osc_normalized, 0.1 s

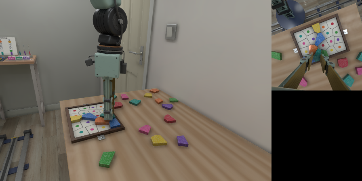R 645 230 45, -1 0 -100, 48 88 0, 33. Camera 470 -276 356, 47 81 -37, 88 -48 7

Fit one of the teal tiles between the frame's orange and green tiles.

[0.000, 0.000, 0.000, 0.000, 0.000, 0.000, 0.45]
